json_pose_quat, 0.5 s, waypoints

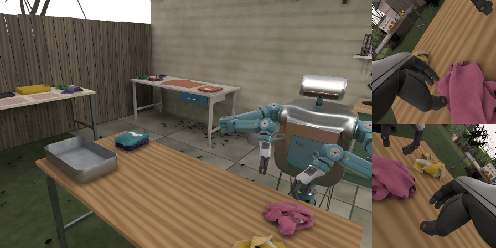R 477 -108 963, 5 1 -100, 95 30 5, 41, tips 15 19 124, 21 75 125, 4 75 125. L 537 89 944, 0 0 -100, -89 46 -1, 36, tips 15 -22 124, 21 -72 125, 4 -73 125. Base. Camera 1528 270 1576, -72 -61 -34, -65 76 2
{"right": {"position": [0.477, -0.108, 0.963], "rotation": [0.016, 0.592, 0.806, 0.021], "gripper": 0.041, "thumb": [0.015, 0.019, 0.124], "index": [0.021, 0.075, 0.125], "middle": [0.004, 0.075, 0.125]}, "left": {"position": [0.537, 0.089, 0.944], "rotation": [0.001, -0.522, 0.853, -0.003], "gripper": 0.036, "thumb": [0.015, -0.022, 0.124], "index": [0.021, -0.072, 0.125], "middle": [0.004, -0.073, 0.125]}, "base": [0.000, 0.000, 0.000]}

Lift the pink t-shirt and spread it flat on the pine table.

{"right": {"index": [0.021, 0.074, 0.125], "middle": [0.004, 0.074, 0.125]}, "left": {"position": [0.579, 0.088, 0.896], "rotation": [0.003, -0.471, 0.882, 0.001], "thumb": [0.015, -0.021, 0.124]}}
